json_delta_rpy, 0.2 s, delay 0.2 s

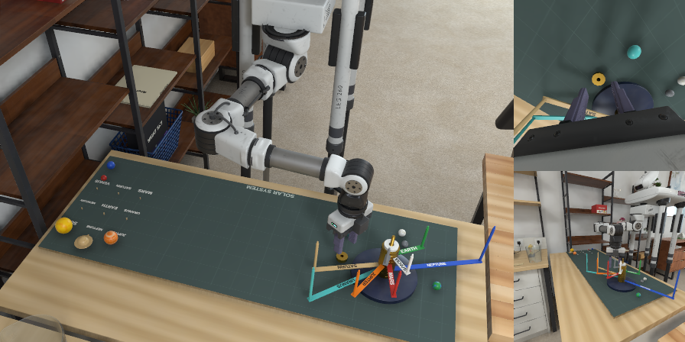R 647 270 74, 0 0 -100, -84 54 0, 43. Base. Camera 1542 305 1086, -72 -21 -66, -29 96 0

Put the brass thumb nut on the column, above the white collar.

{"arm": {"position": {"x": 0.1, "y": -0.3, "z": -3.5}}}
